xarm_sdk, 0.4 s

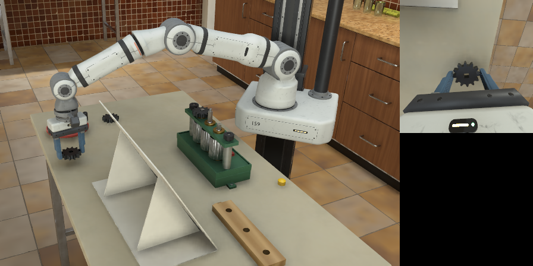R 539 -559 45, 0 0 -100, 81 -58 0, 63. Base. Camera 1589 195 776, -84 -26 -47, -32 95 4
arm.set_servo_cartesian([538.9, -559.1, 44.6, -179.8, 0.1, 54.5])
arm.set_gripper_position(489)
base.move(0.0, 0.0, 0.0)

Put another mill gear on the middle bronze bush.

arm.set_servo_cartesian([513.7, -530.7, 142.3, -179.9, 0.1, 55.1])
arm.set_gripper_position(412)
base.move(0.2, 0.0, 0.0)
